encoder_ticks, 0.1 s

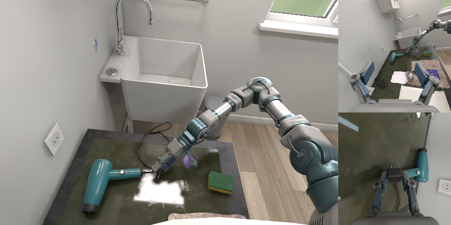R joints 26 88 -35 122 -102 24 -79, 499 -328 791, 64 45 -63, 62 19 76, 35. L joints 66 57 -6 97 -48 80 -52, 482 281 1169, 22 -97 -14, -93 -16 -33, 96. Torso joints 213. Base. Camera 534 49 1479, -8 -71 -70, -100 3 9
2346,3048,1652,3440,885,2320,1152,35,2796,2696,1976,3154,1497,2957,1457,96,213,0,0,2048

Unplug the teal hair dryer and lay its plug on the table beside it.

2346,3047,1653,3440,887,2322,1151,0,2795,2696,1976,3154,1497,2957,1457,96,213,0,0,2048
